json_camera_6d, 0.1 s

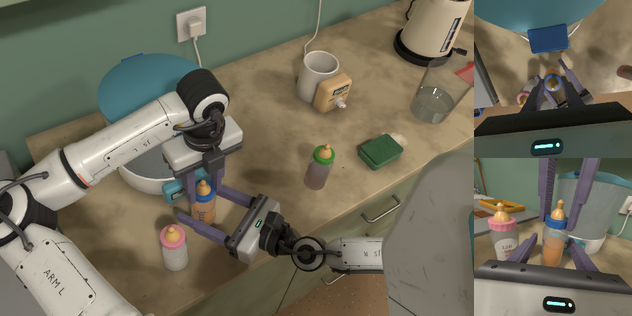R -86 92 847, -86 -32 41, 51 -68 53, 80. L -65 62 789, -6 58 81, 85 -40 35, 45. Camera 809, 6 -59 -80
{"right": {"position": [-0.086, 0.092, 0.847], "rotation": [-0.108, -0.661, -0.743, 0.506, -0.680, 0.531], "gripper": 0.080}, "left": {"position": [-0.065, 0.062, 0.789], "rotation": [-0.530, -0.707, 0.468, 0.845, -0.400, 0.354], "gripper": 0.045}}

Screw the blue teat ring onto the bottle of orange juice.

{"right": {"position": [-0.086, 0.092, 0.847], "rotation": [-0.108, -0.662, -0.742, 0.511, -0.677, 0.530], "gripper": 0.080}, "left": {"position": [-0.066, 0.062, 0.789], "rotation": [-0.529, -0.707, 0.469, 0.846, -0.398, 0.355], "gripper": 0.035}}
